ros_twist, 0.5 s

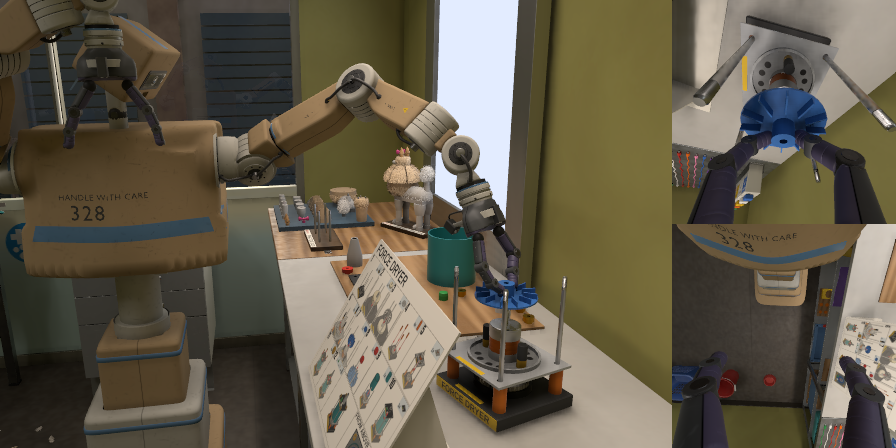R 281 46 475, 0 0 -100, 0 100 0, 126, tips 0 -74 146, 0 74 147. L 442 693 220, 37 24 -90, -51 86 1, 21, tips 0 18 145, 0 -19 146. Base. Camera 1306 256 576, -95 16 -26, 17 99 -2

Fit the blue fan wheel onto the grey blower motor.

right_twist: {linear: {x: 0.000, y: 0.000, z: 0.000}, angular: {x: 0.00, y: 0.00, z: 0.00}}
right_gripper: {position: 0.126}
right_thumb: {thumb_x: 0.000, thumb_y: 0.000, thumb_z: 0.000}
right_index: {index_x: 0.000, index_y: 0.000, index_z: 0.000}
left_twist: {linear: {x: 0.000, y: 0.007, z: -0.023}, angular: {x: -0.06, y: -0.03, z: 0.00}}
left_gripper: {position: 0.006}
left_thumb: {thumb_x: 0.000, thumb_y: 0.000, thumb_z: 0.000}
left_index: {index_x: 0.000, index_y: 0.000, index_z: 0.000}
cmd_vel: {linear: {x: 0.000, y: 0.000}, angular: {z: 0.000}}
